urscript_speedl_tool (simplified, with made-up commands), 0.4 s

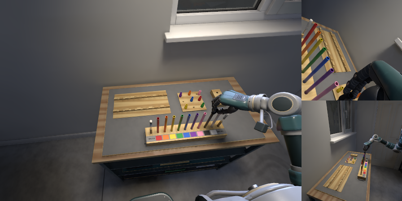R 289 494 331, -12 97 21, -76 -22 61, 4, tips 14 36 125, 24 55 126, 6 55 125, -10 43 56, -22 41 51. Base. Head -10 52. Camera 716, 0 79 61, 100 0 0

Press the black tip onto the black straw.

speedl(in_tool([-0.006, 0.013, 0.004, 0.22, 0.15, 0.02]), a=5)
rq_move(255)
set_thumb([0.000, 0.000, 0.000])
set_index([0.000, 0.000, 0.000])
set_middle([0.000, 0.000, 0.000])
set_ring([0.000, 0.000, 0.000])
set_little([0.000, 0.000, 0.000])
set_base([0.000, 0.000, 0.000])
set_head([0.00, 0.00])
